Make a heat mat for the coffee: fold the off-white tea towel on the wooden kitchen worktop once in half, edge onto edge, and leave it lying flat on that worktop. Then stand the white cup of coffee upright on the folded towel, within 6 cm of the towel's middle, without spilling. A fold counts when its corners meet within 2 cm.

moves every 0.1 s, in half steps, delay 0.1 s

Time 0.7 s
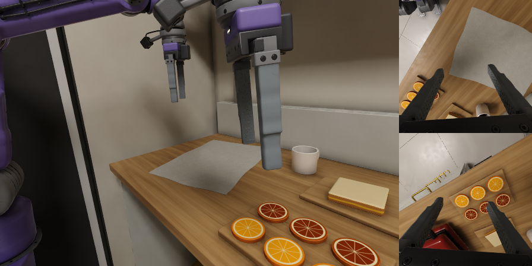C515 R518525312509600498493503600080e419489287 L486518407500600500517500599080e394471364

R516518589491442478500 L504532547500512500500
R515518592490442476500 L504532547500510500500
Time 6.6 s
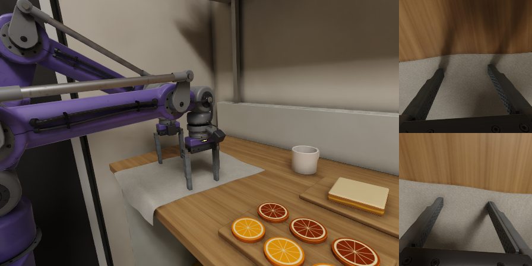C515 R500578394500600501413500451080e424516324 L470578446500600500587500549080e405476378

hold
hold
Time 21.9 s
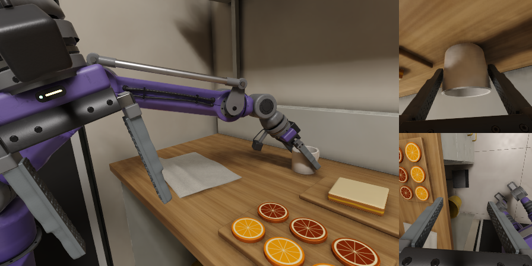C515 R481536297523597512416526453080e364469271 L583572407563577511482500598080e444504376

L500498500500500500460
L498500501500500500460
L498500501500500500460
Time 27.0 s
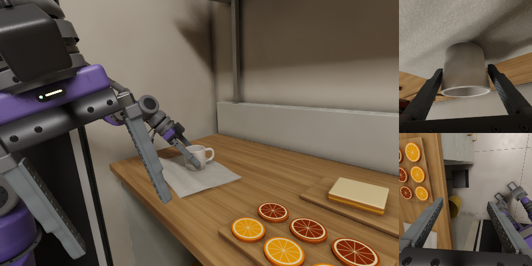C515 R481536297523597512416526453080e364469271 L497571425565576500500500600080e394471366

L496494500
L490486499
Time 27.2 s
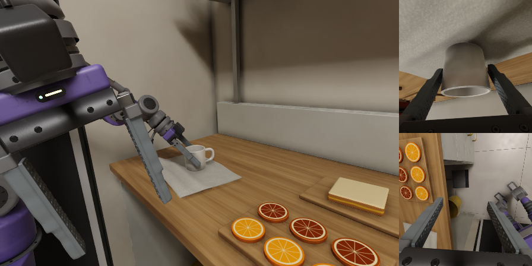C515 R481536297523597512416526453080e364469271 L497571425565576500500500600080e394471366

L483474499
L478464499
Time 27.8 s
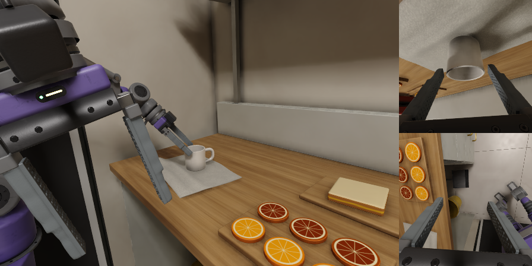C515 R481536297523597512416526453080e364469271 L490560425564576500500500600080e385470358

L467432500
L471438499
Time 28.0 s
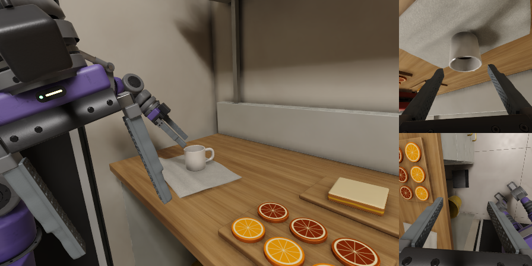C515 R481536297523597512416526453080e364469271 L486552425564576500500500600080e381470353

L479454501
L487470501
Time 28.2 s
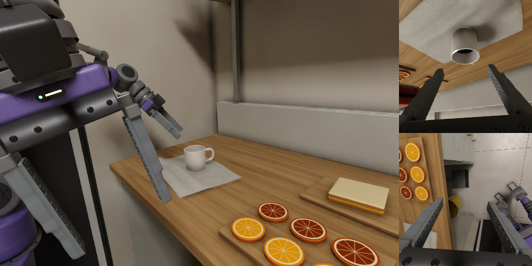C515 R481536297523597512416526453080e364469271 L483545425564577500500500600080e377470349

L494486499
hold
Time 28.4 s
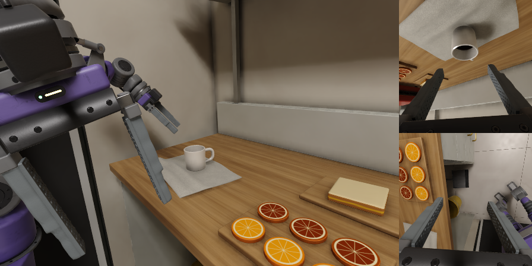C515 R481536297523597512416526453080e364469271 L481542425564576500500500600080e376470347

hold
hold
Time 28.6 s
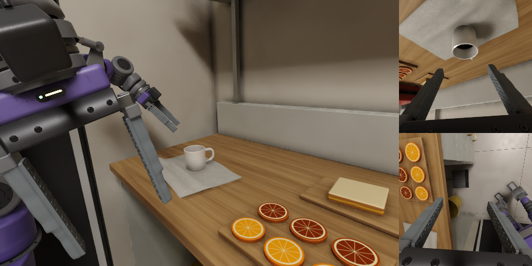C515 R481536297523597512416526453080e364469271 L481541425565576500500500600080e376470347

hold
hold
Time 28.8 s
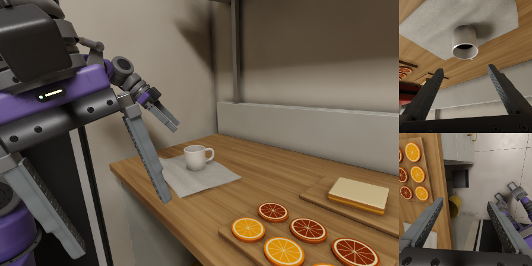C515 R481536297523597512416526453080e364469271 L481541425565576500500500600080e376470347

hold
hold
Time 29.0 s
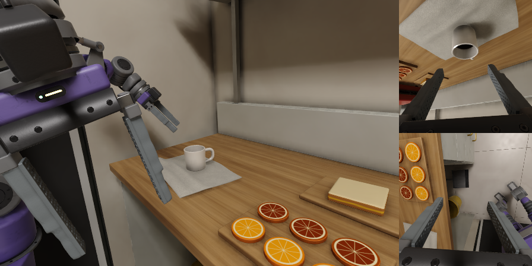C515 R481536297523597512416526453080e364469271 L481541425565576500500500600080e376470347

hold
hold
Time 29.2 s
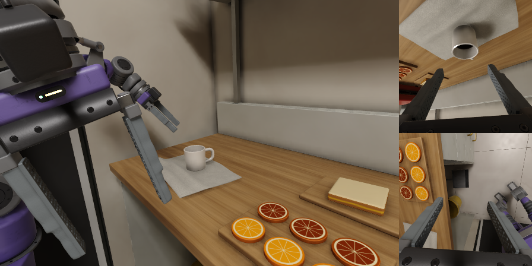C515 R481536297523597512416526453080e364469271 L481541425565576500500500600080e376470347

done
